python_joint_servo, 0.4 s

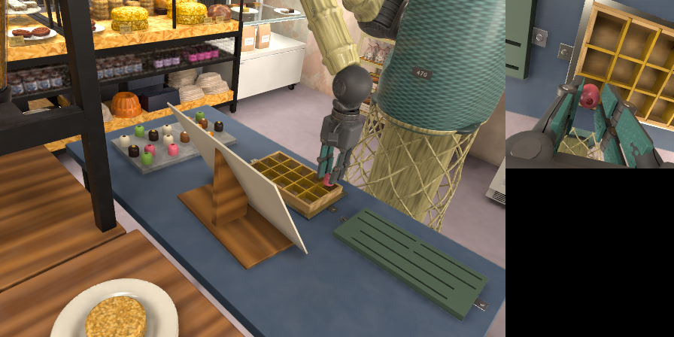R joints 124 19 41 112 -67 -48 77, 660 -34 69, 0 0 -100, -13 -99 0, 25. Torso joints 659. Camera 1456 271 586, -69 -48 -54, -61 78 10
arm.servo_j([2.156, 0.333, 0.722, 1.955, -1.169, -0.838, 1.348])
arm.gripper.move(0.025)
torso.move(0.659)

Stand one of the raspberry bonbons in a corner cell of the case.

arm.servo_j([2.146, 0.326, 0.712, 1.952, -1.177, -0.825, 1.353])
arm.gripper.move(0.022)
